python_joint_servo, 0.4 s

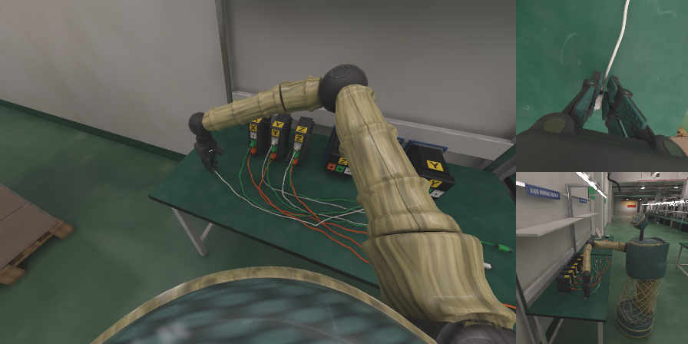R joints 102 11 63 88 -77 -65 33, 767 119 62, 3 2 -100, -62 78 -1, 12. Torso joints 633. Base. Head -8 47. Camera 129 -12 681, 68 -9 -73, -14 -99 0
arm.servo_j([1.785, 0.197, 1.104, 1.530, -1.349, -1.141, 0.572])
arm.gripper.move(0.012)
torso.move(0.633)
base.move(0.000, 0.000, 0.000)
head.move(-0.138, 0.818)

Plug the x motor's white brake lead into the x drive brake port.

arm.servo_j([1.890, 0.258, 1.090, 1.570, -1.266, -1.178, 0.993])
arm.gripper.move(0.000)
torso.move(0.632)
